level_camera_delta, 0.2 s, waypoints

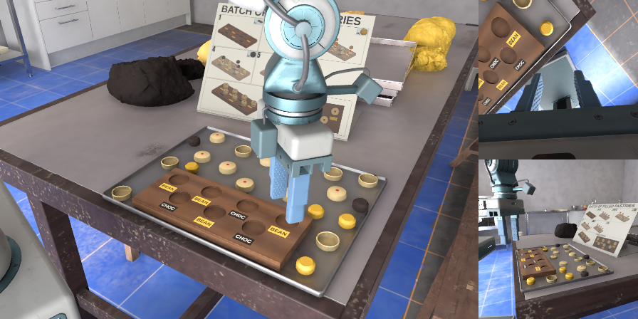R 59 313 415, -1 100 -1, 30 0 -95, 42. Base. Camera 477, 0 52 85, 100 0 0

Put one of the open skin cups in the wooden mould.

R531533533500512499500 B500500500
